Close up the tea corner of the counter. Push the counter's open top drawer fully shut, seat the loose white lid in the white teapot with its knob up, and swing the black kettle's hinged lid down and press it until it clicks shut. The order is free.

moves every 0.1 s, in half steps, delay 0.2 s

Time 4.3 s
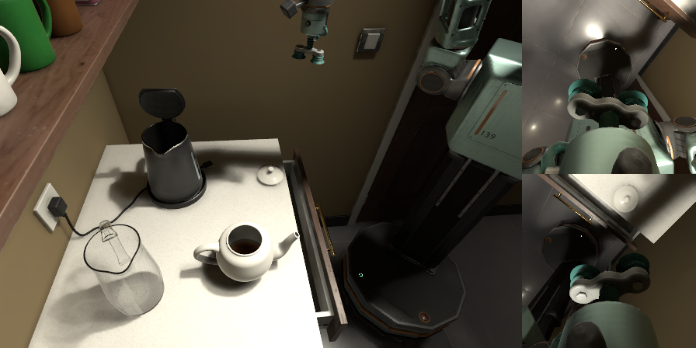C546 R530581422499600494415502553040e608515433 L619556359492600503461494592040e698516363

hold
R486502498500498504500
R467508495501496513500
R441514492501496522500
R417518487503494530500
R402522483502492534500
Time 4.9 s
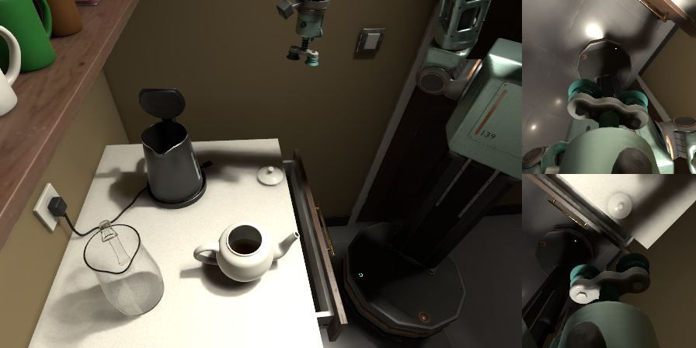C546 R523583421491599495414495551040e606517430 L620556359492600503461494592040e698516363

R396524484502490539500
R395524487502490539500
R395524487502490539500e455536459
R396524484503490540500
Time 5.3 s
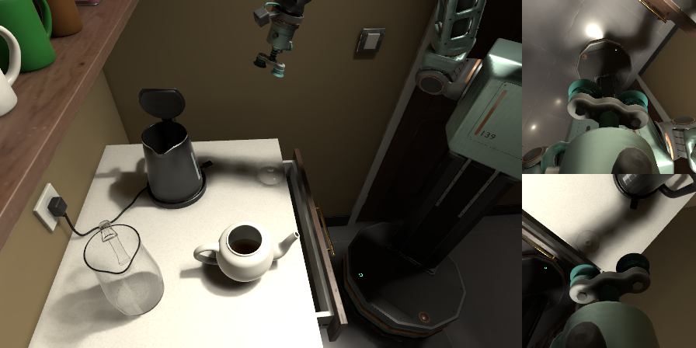C546 R504587418469595495415475545040e599521423 L619556359492600503461494592040e698516363

R396522484503490540500
R398522485502492539500
R401522486501492537500
R418518489502492532500
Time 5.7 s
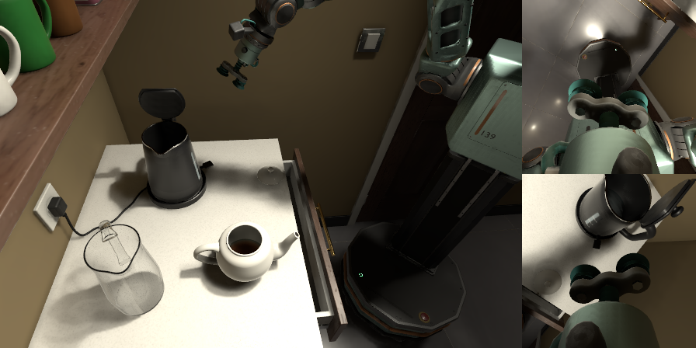C546 R482592415445583494422451539040e588529416 L619556359492600503461494592040e698516363

R441514492500494524500
R467508495500496515500
hold
R500498500
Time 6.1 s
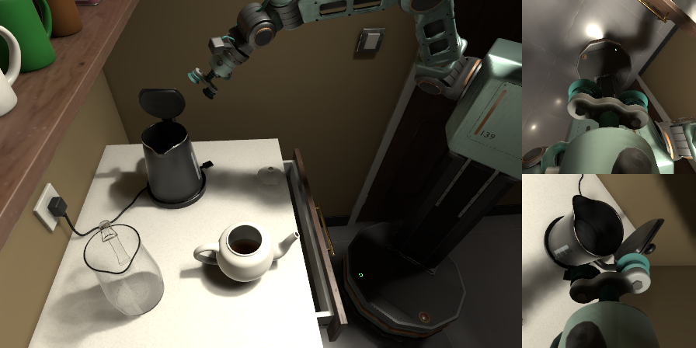C546 R466596413430571491431436535040e579537414 L619556359492600503461494592040e698516363

hold
hold
R492502512503500501500e495508494
R483506530511500504500e487514495
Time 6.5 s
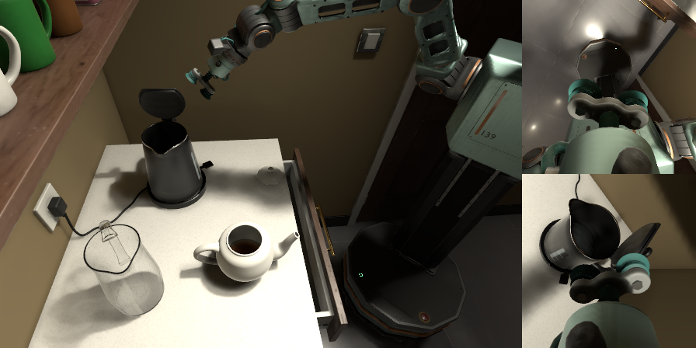C546 R465596413429569491432435534040e578538413 L619556359492600503461494592040e698516363

R471510553520498504500e477520502
R462512575526498508500e466528507
R449516581527498507500e457538511
R438520566525498506500
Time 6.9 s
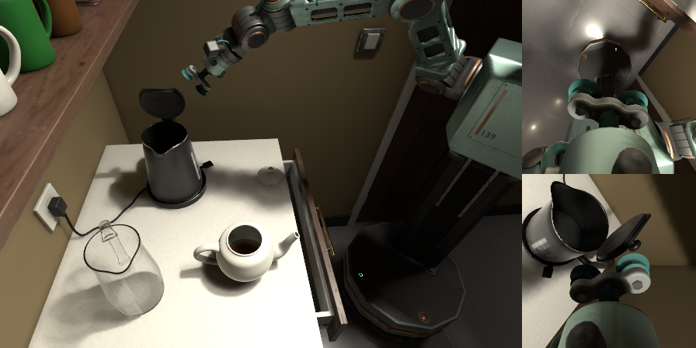C546 R460598423426567499435428524040e573542414 L620556359492600504461494592040e698516363

R433520537516498506500
R435518503
R455510474503500501500
R480498456502500499500
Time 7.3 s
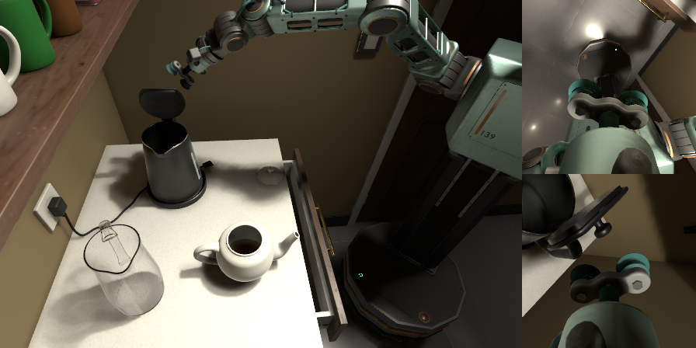C546 R447602432424565506437424515040e564550417 L619556359492600503461494592040e698516363

R498494444498500496500
R505500438498500492500
R503514435498500490500
R500530432499500489500
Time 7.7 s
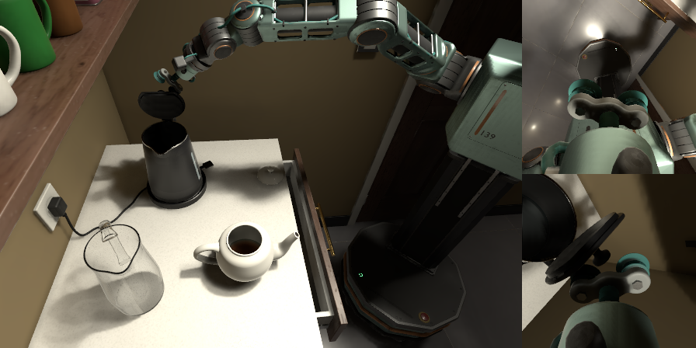C546 R443603421426567507434426515040e560557417 L620556359492600503461494592040e698516363

R498544439499500489500
R498552448499500489500
R500552461498500490500
R502546475498500492500
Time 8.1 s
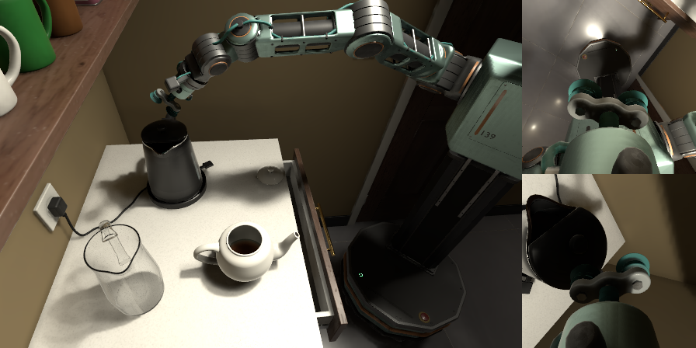C546 R443610409431572506429431515040e558561415 L619556359492600503461494592040e698516363

R498540486499498494500
R492534493
R486528498499500498500
R485526500
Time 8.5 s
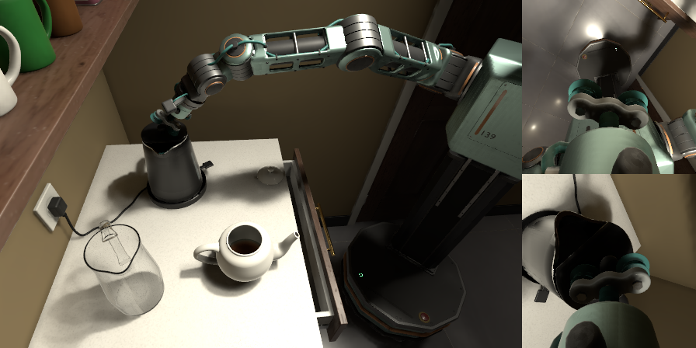C546 R443620404436576506425436515040e554569415 L619556359492600503461494592040e698516363

R489528501
R491528500
R493524499
hold
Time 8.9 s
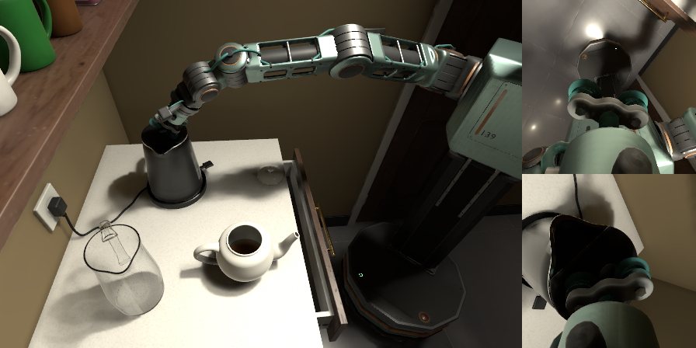C546 R440623404436577505425436516040e550576418 L620556359492600503461494592040e698515363

hold
R496520502
R506504499
R517484499
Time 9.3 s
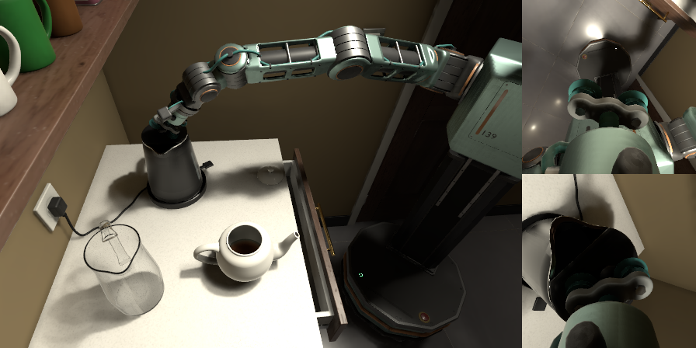C546 R440624404436577505425436516040e550577418 L620556359492600503461494592040e698516363

R531464497499500503500e536446464
R546452494497504503500e549432458
R572454493492510506500e572416445
R597472500486516508500
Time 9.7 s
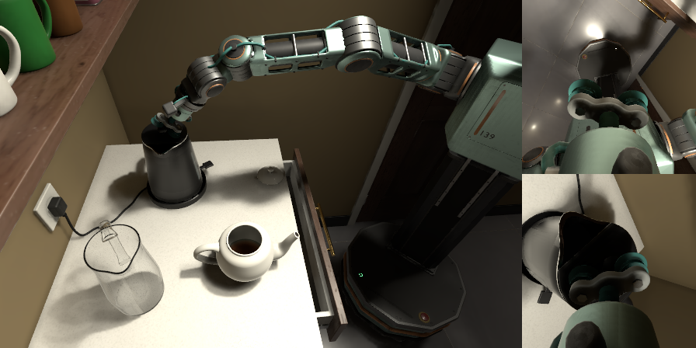C546 R446618403436576505425436517040e557566412 L619557359493600503461494592040e698516363

R604500516484514503500
R599530534483506492500
R587550546483500486500
R579560552483498486500e517466518
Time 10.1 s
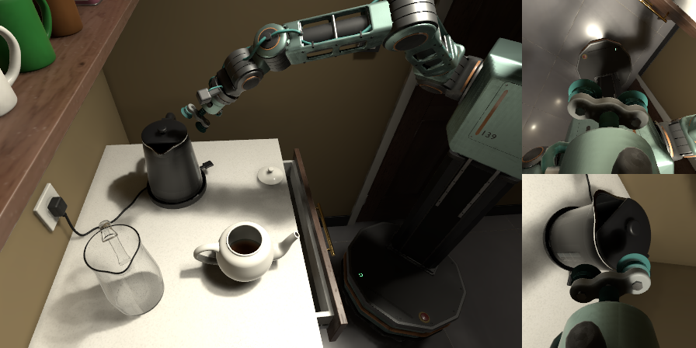C546 R467617406435576502428437530040e574549404 L620556359492600504461494592040e698515363

R580562554482498484500e509474524
R582560550484496483500
R583558548484496483500
R582558550484496483500
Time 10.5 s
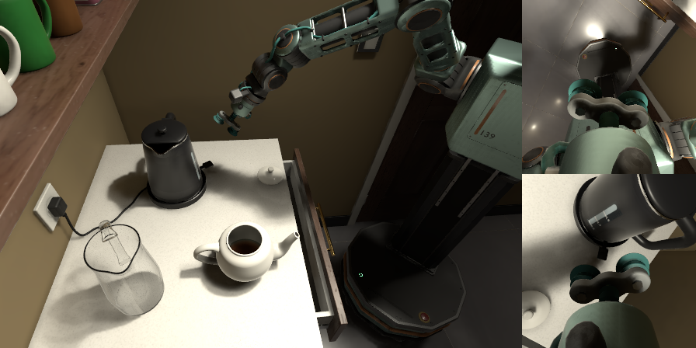C546 R482628416442581491422448536040e576543407 L619556359493600503461494592040e698516363

R581560553484496483500
R579560552482498484500e474496554
R577558548483498486500
R573552544485496487500
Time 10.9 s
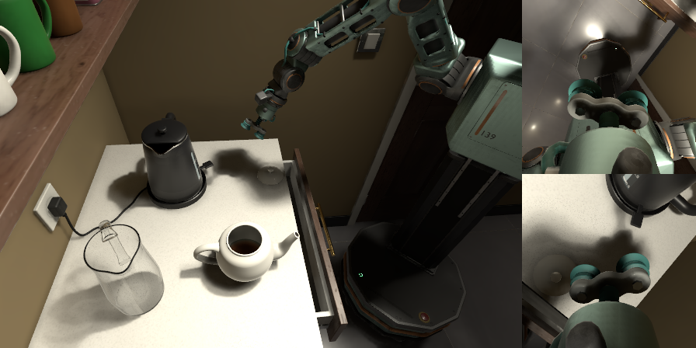C546 R500641427452585480416462539040e574539417 L619556359492600503461494592040e698516363

R557540533489496490500
R538526525492498493500
R519514513
R506504504498500496500
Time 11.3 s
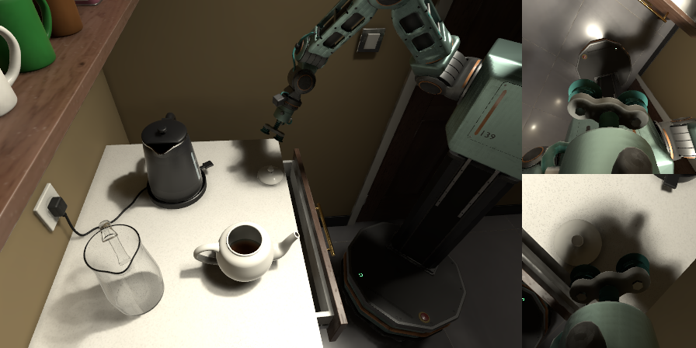C546 R514651436459586470413473541040e568540429 L619556359492600503461494592040e698516363

hold
hold
R501516493504500498460
R500536485506500495500
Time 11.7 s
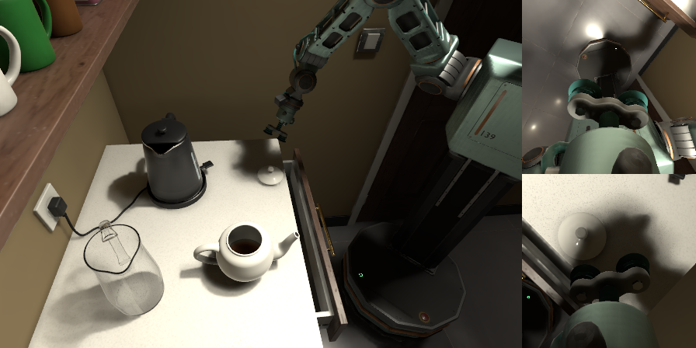C546 R515652437461586469412475541040e566541432 L619556359492600503461494592040e698516363

R497552475507500490500
R497562470508500490500e476546458
R498564472509500491500e476550458
R496558473506500493500e479546468
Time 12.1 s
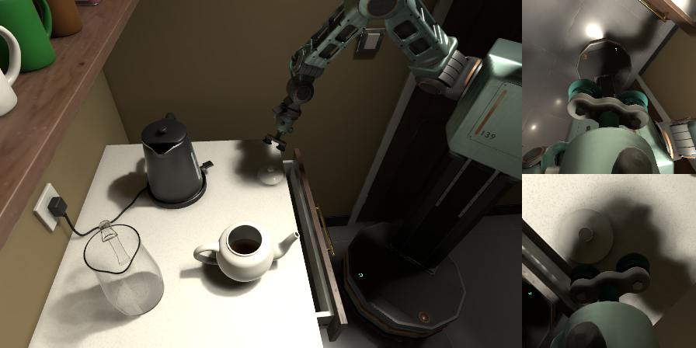C546 R515661433465590472411478540000e564545428 L619556359492600503461494592040e698516363

R493548481e480540481
R491536491
R493526494500500500500
R496518495
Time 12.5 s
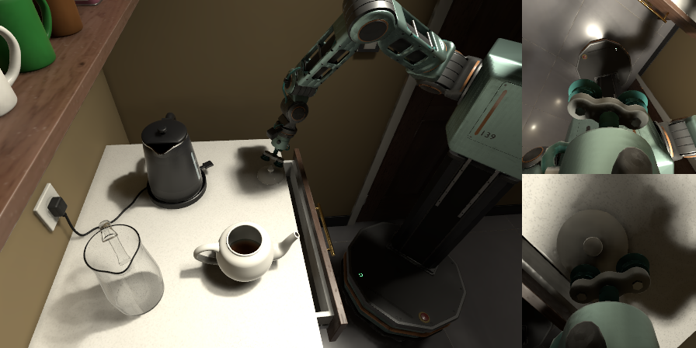C546 R514673428469592475410480540000e558557421 L619556359492600503461494592040e698515363

R494514496
R496512495
hold
hold
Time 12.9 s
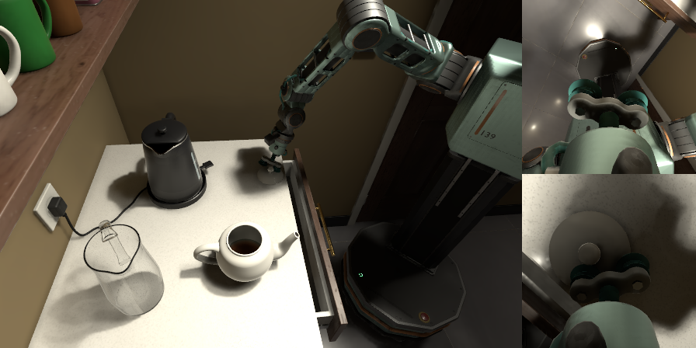C546 R512677427470592475410481539000e556560421 L620556359492600503461494592040e698515363

hold
hold
R500486500
R502466499
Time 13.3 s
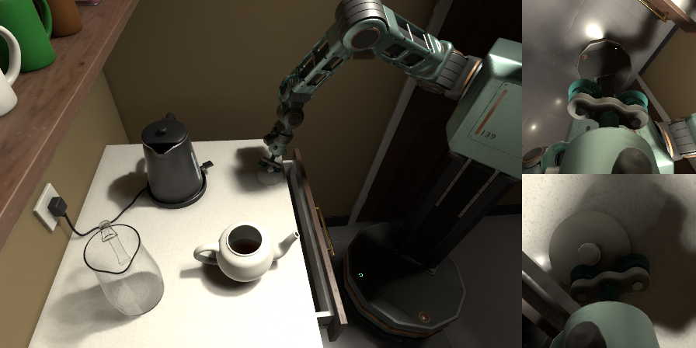C546 R512677427471592474410483539000e556560422 L620556359492600503461494592040e698515363

R501444488502498505500
R502432475502494505500
R502424455501488506500e548450471
R500424438501482506500
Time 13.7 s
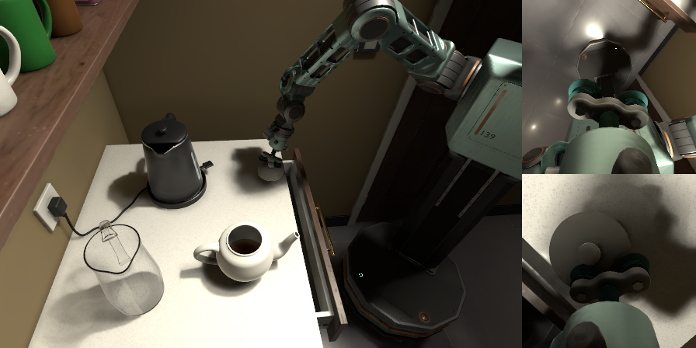C546 R513668425472593475409483537000e559554421 L619556359493600503461494592040e698516363

R498424428501480506500
R498428424501480506500
R500438419499482507500
R500448410498482505500
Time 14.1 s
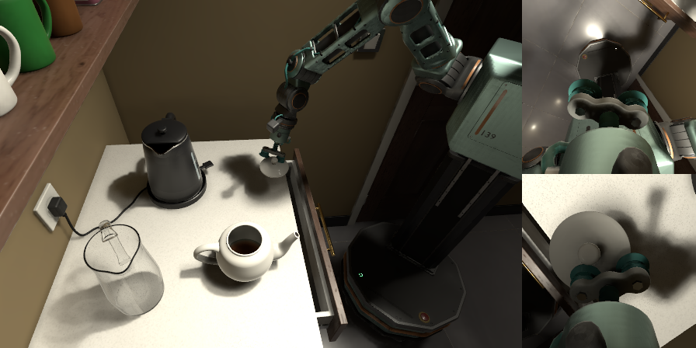C546 R513650409477593471404483522000e572542415 L619556359492600503461494592040e698515363

R500460403498482505500
R498472400499482507500e529504458
R499482397499484507500
R499490397498486505500
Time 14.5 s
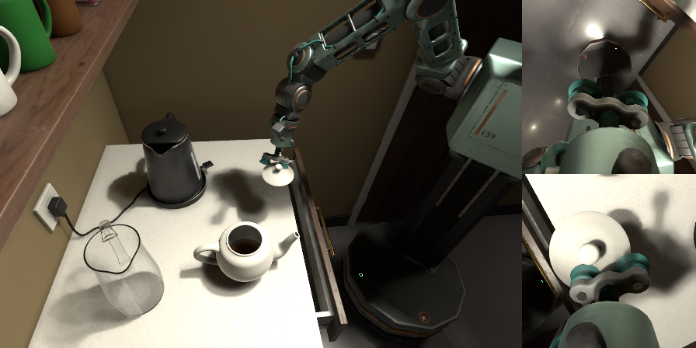C546 R513641392481593468402483510000e577539411 L620556359492600503461494592040e698515363

R499492397498486505500
R499494397497486508500
R501494401497488508500
R500496410498490505500
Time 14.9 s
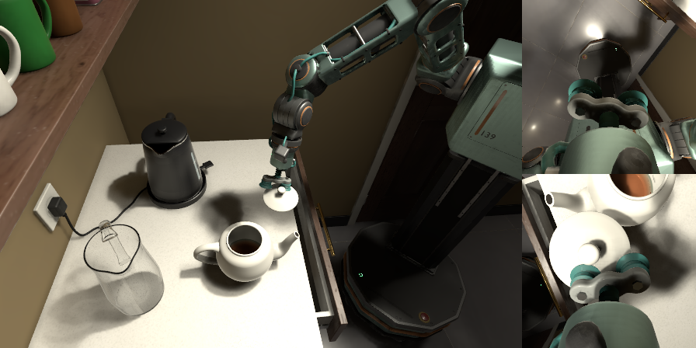C546 R513639369485593466401483498000e580543403 L619556359492600503461494592040e698516363

R501496429496492506500e505522472
R500496452496494506500
R500498476
R499498494
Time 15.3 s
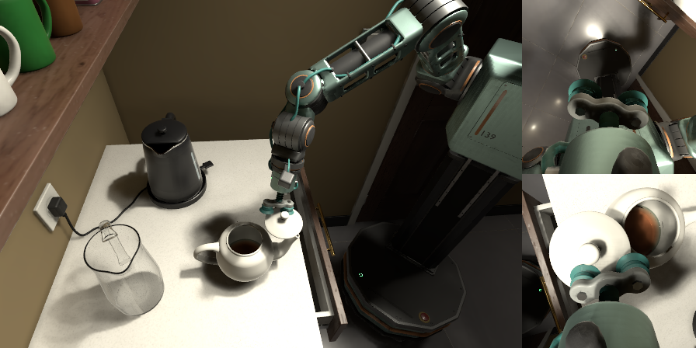C546 R513638352488593465402483490000e579549398 L619556359492600503461494592040e698516363

R498498501497502508500
R498498501496502511500
hold
hold
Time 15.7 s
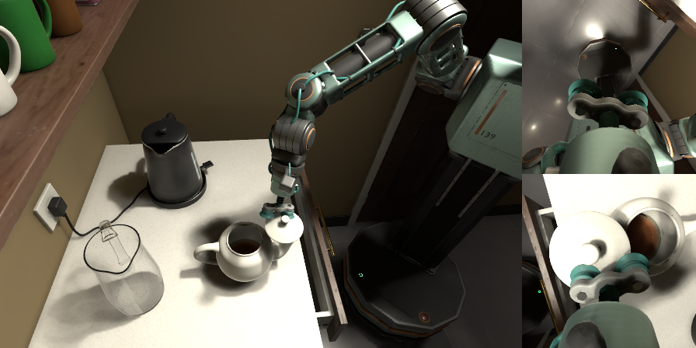C546 R513638350487592464402482489000e579550396 L619556359492600503461494592040e698516363

R479502498
R456506496
R436512494496500506500
R422516494494502507500
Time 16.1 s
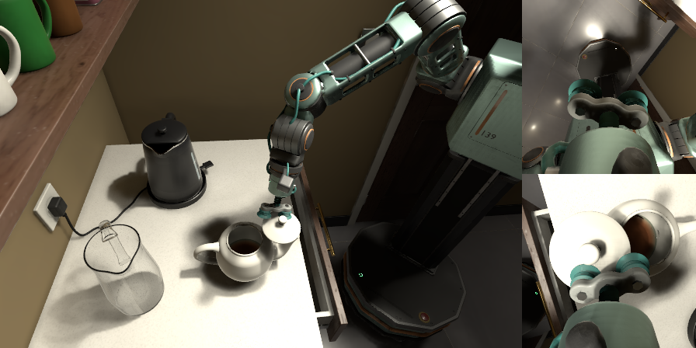C546 R509639349486592464402481489000e576552397 L620556359492600503461494592040e698516363

R422518494
R436520494
R463522495
R486526498
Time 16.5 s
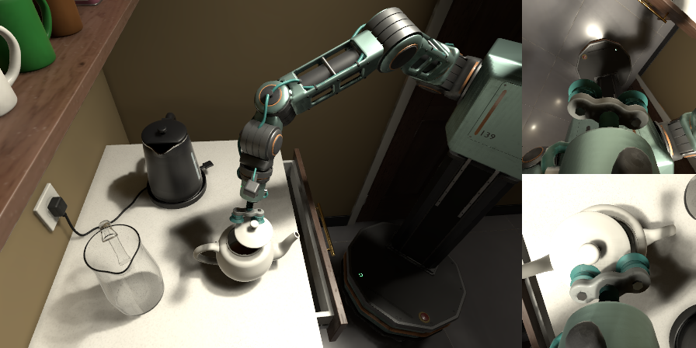C546 R493643348486592463402481490000e564565402 L619556359492600503461494592040e698516363

R498522496
R501518497
R499516498
R497516499
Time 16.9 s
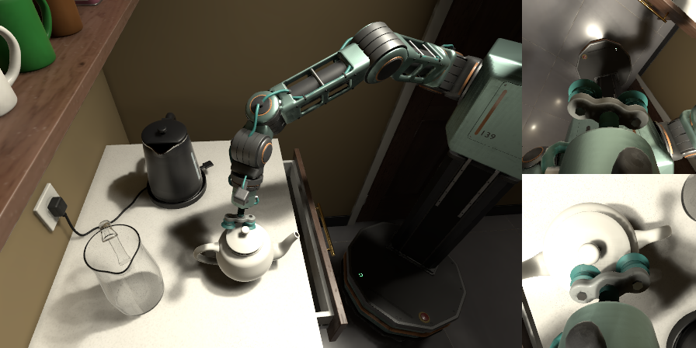C546 R492648348486592463402481490000e562569402 L620556359492600503461494592040e698516363

R497510499
R500504500
hold
hold
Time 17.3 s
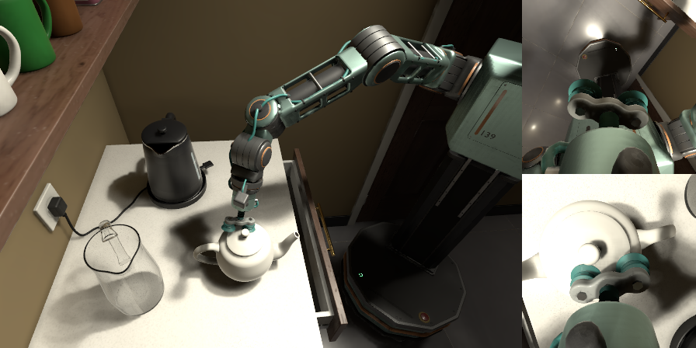C546 R492649348486591462402481490000e561570402 L619556359492600503461494592040e698516363

R499502498500500500530
hold
R497502499500500504500
hold
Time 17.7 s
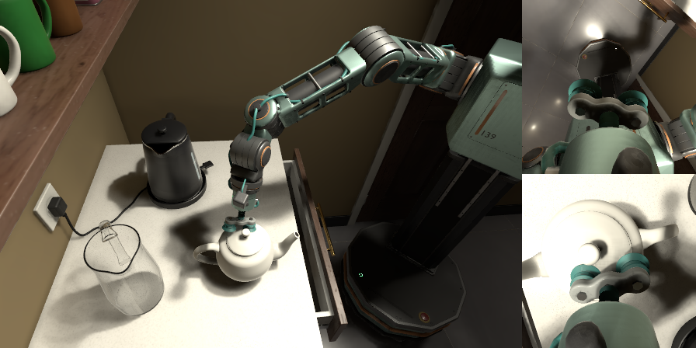C546 R492649348488592462402483489000e560571403 L620556359492600503461494592040e698516363

hold
hold
R500496500
R501484506
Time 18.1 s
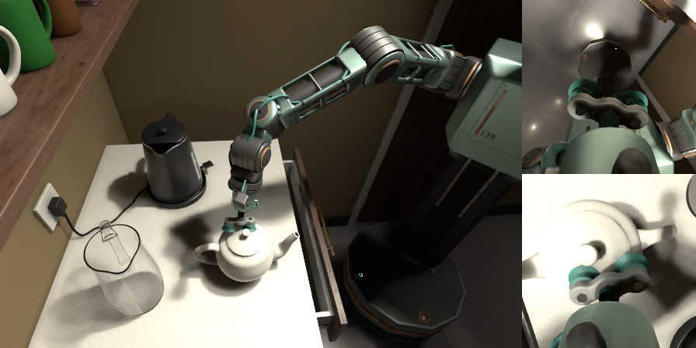C546 R492650348486592462402481490040e561570402 L619556359492600503461494592040e698516363

R506468517
R520460535495504502500e528442503
R535464552489510505500
R550496565484516507500
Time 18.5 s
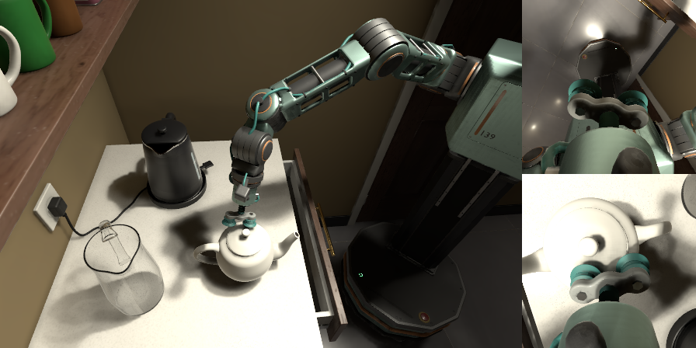C546 R492645351486591462402480490040e562567403 L619557359493600503461494592040e698516363

R559532572478522510500
R564554572476524511500
R567560568477522513500e512484501
R576562551481514515500e505502491
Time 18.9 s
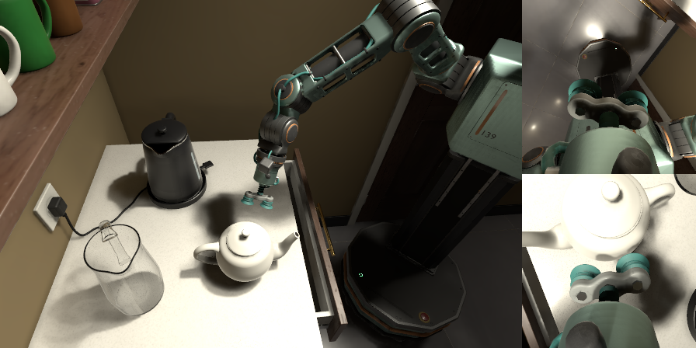C546 R504647365474584452404473507040e571552404 L620556359492600503461494592040e698516363

R584564530485506520500e501518482
R588560499493496523500e506530464
R587558473500488524500e516540444
R582552449505480524500e534542430
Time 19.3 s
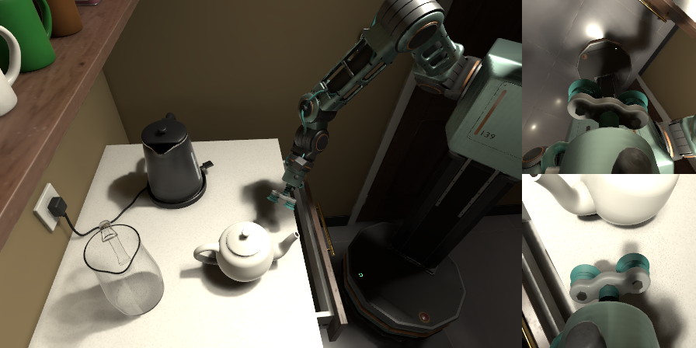C546 R523662374458571444410461518040e573553400 L619556360492600503461494592040e698516363

R579548437509476524500e551542424
R577544432511474524500e565540422
R576542430513474523500e570538428
R575542428513474523500e551530453
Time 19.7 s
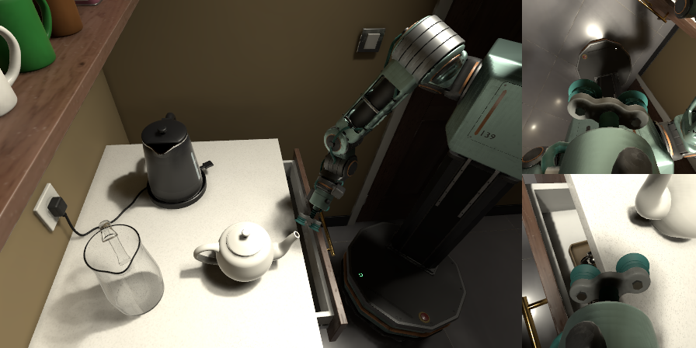C546 R538672363455567440416446503040e579560388 L619557359493600503461494592040e698516363

R573544429513472525500e520524476
R573544429513474525500e502528486
R569548431513476523500e496538486
R561558432510484522500e493562481
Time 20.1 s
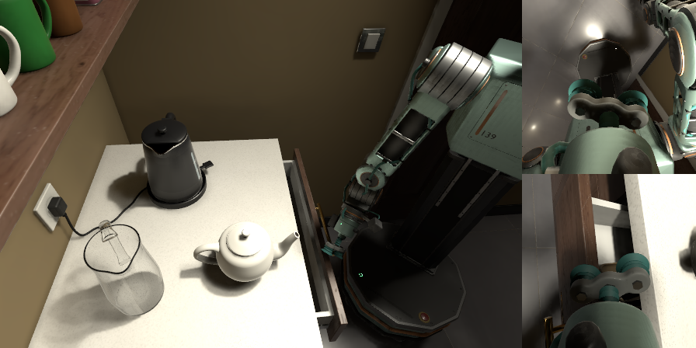C546 R554681347456565438429433481040e590567377 L620556359492600503461494592040e698516363

R549570440506494522500e494586477
R527582453501508517500e499612474
R507590466496520511500e503622479
R496576482494520507500e500604491
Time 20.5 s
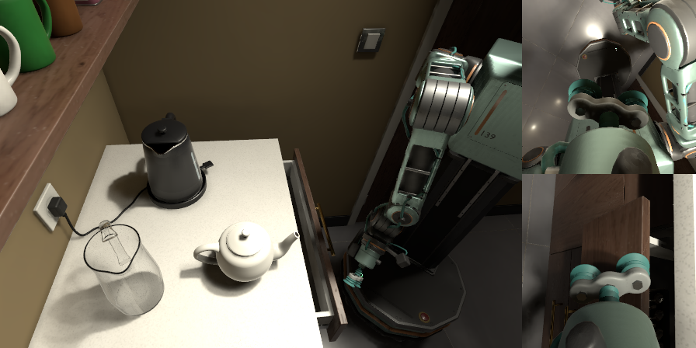C546 R567695333451561438442424471040e589581373 L620556359492600503461494592040e698516363

R494554492494516505500e501578497
R495526498497510503500
hold
R500500500
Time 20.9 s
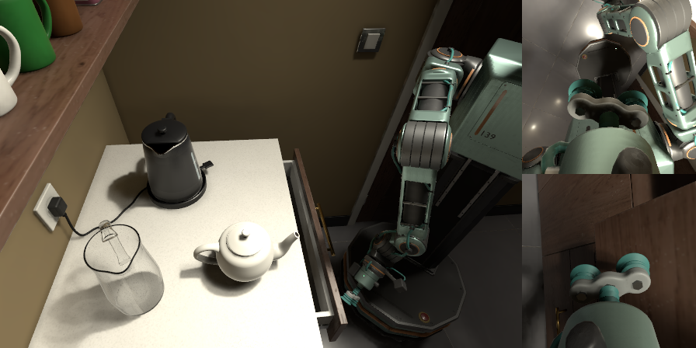C546 R566710329441557443442421481040e589602370 L619557359492600503461494592040e698516363

hold
R497500499
R484500499498502501500
R469500499498506501500
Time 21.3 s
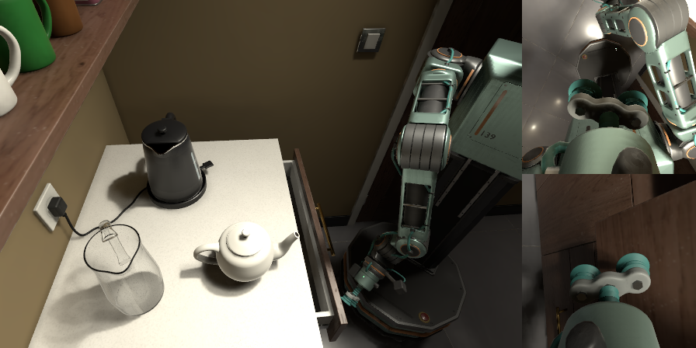C546 R566710329440557443442420481040e589604370 L619556359492600503461494592040e698516363

R459502497499508503500
R452502496497510503500
R438500495495512504500
R429498493495516504500
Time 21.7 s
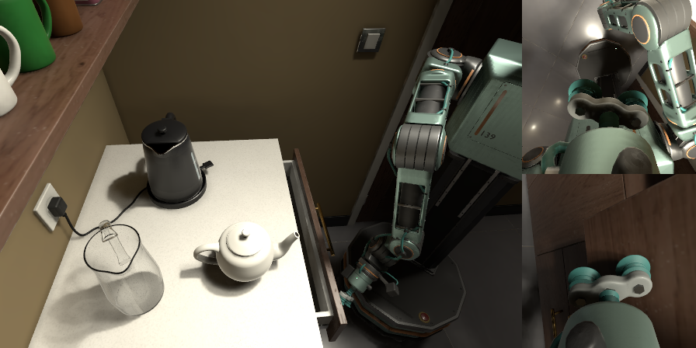C546 R560710329437555445443419484040e587605371 L620556359492600503461494592040e698516363

R424498493496516506500
R425500495498516505500
R429500495497516503500
R434500495495516504500
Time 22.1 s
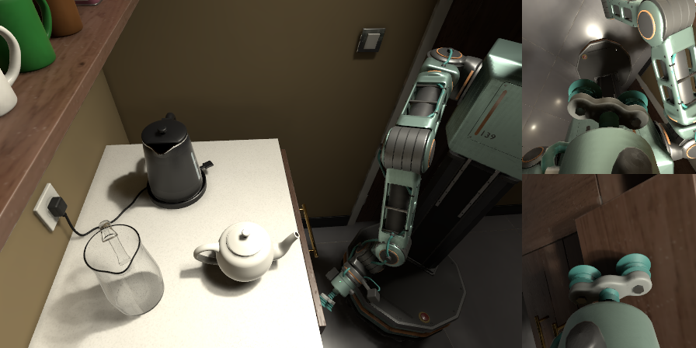C546 R546710327429551451445417493040e584609374 L619556359492600503461494592040e698516363

R446500496497510503500
R454498497499506503500e497512503
R463500497498504501500
R472500497498502501500
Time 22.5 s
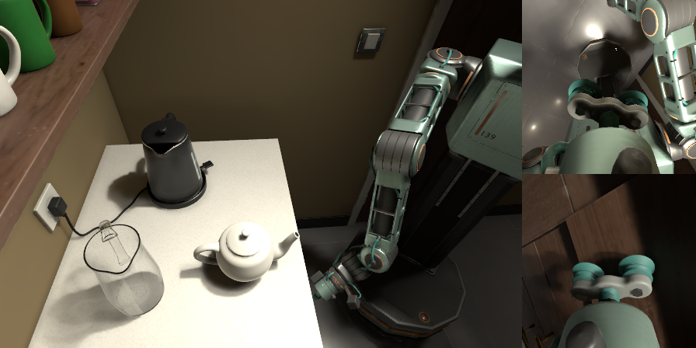C546 R534711326423548457447415500040e581614376 L619556359492600503461494592040e698516363

R485498500
hold
hold
R496498500
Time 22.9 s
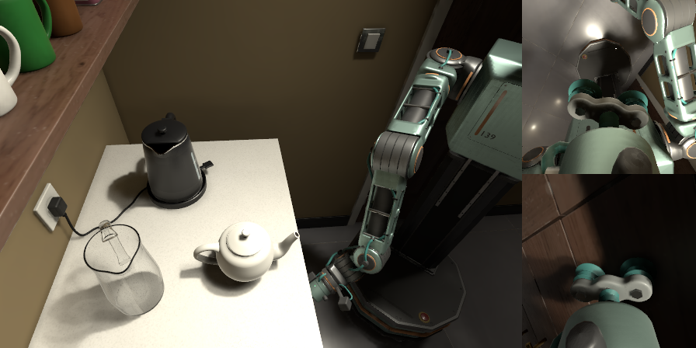C546 R529711326422547458448415501040e581615377 L620556359492600503461494592040e698516363

R497498499
R512496501
R530494504501500497500
R554492504503500492500
R571490505505500491500
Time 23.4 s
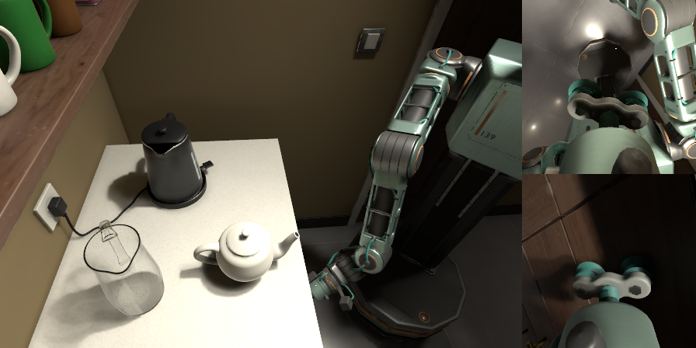C546 R531710326422547458448415501040e581615376 L619556359492600503461494592040e698516363

R574490508505500491500
R569490506505500491500
R554492504504500494500e520484486
R537496503503500497500e514492492
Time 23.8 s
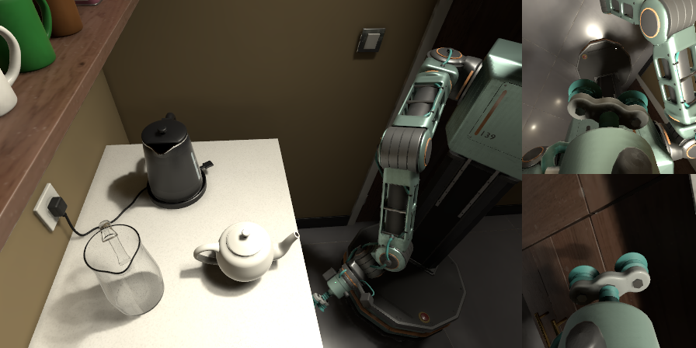C546 R545708327426553460442418499040e583610375 L620556359492600503461494592040e698516363

R519498502e504498498
Re500500500
hold
hold
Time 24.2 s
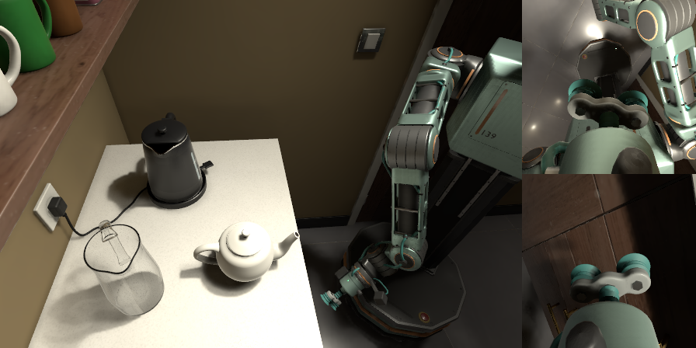C546 R552707328427556461440420497040e585607373 L620556359492600504461494592040e698515362

hold
hold
hold
hold
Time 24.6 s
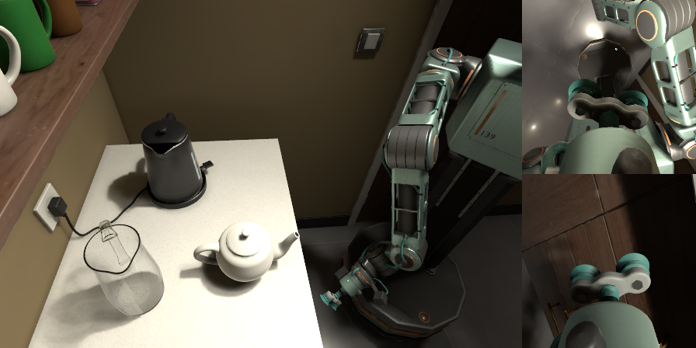C546 R552707328427556461440420497040e585607373 L619556359492600503461494592040e698516363

hold
R500500500
hold
hold
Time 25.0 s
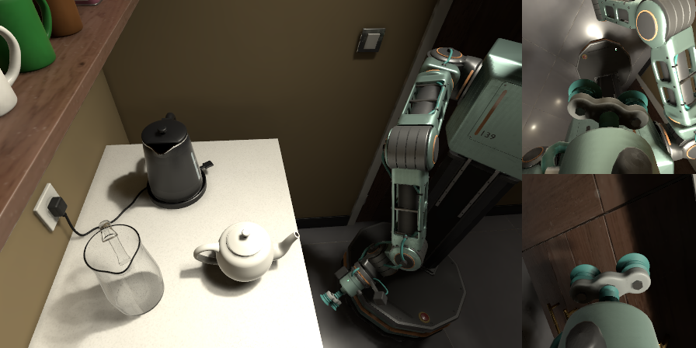C546 R552707328427556461440420497040e585607373 L619556359492600503461494592040e698516363

hold
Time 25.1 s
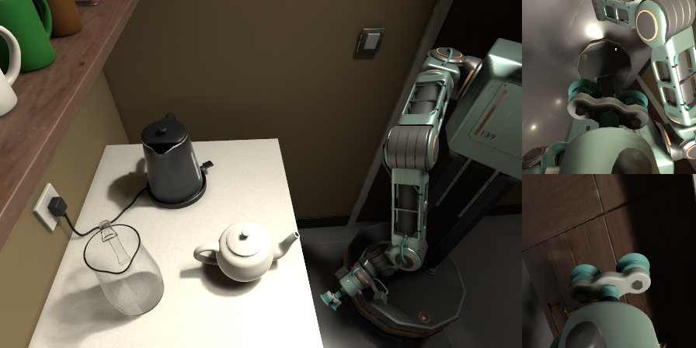C546 R552707328427556461440420497040e585607373 L619556359492600503461494592040e698516363

hold
hold
hold
hold
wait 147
done
